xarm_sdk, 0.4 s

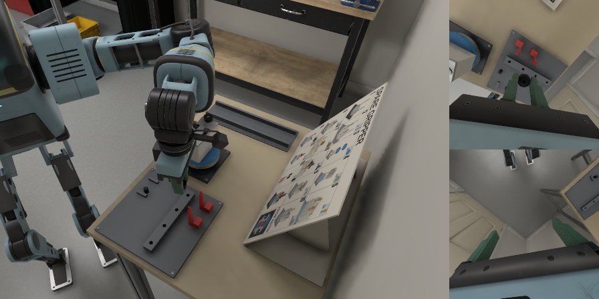R 429 -54 1186, 0 0 -100, 0 100 0, 110. L 497 381 988, 1 0 -100, 77 -64 1, 24. Base. Camera 904 254 1554, -59 34 -74, 47 88 3
right.set_servo_cartesian([428.6, -54.4, 1186.3, 179.9, 0.0, 180.0])
right.set_gripper_position(850)
left.set_servo_cartesian([497.4, 381.4, 987.7, 179.6, -0.1, 50.1])
left.set_gripper_position(183)
base.move(0.0, 0.0, 0.0)

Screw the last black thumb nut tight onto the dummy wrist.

right.set_servo_cartesian([428.6, -54.5, 1186.1, 179.9, 0.0, 179.9])
left.set_servo_cartesian([434.6, 422.0, 1008.4, 180.2, 0.3, 90.8])
left.set_gripper_position(104)
